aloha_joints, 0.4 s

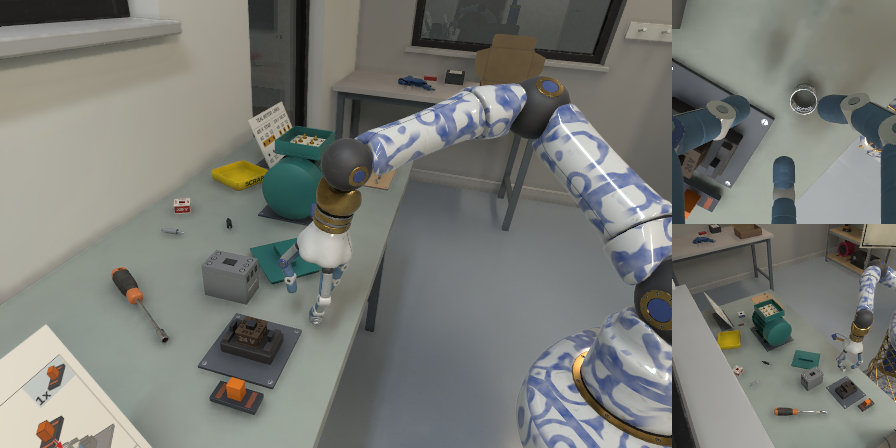R joints -92 -60 -100 104 -70 67 -135, 462 -295 67, 15 -9 -98, -82 54 -18, 55, tips 0 -35 147, 31 18 147, -31 18 147. Torso joints 462. Base. Camera 608 251 536, -27 -82 -50, -96 28 6
[-1.612, -1.051, -1.743, 1.813, -1.219, 1.177, -2.349, 0.39, 0.000, -0.035, 0.147, 0.031, 0.018, 0.147, -0.031, 0.018, 0.147, 0.462, 0.000, 0.000, 0.000]

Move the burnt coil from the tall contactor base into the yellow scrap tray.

[-1.608, -0.939, -1.738, 2.026, -1.543, 0.907, -1.981, 0.39, 0.000, -0.036, 0.147, 0.031, 0.018, 0.147, -0.031, 0.018, 0.147, 0.462, 0.000, 0.000, 0.000]
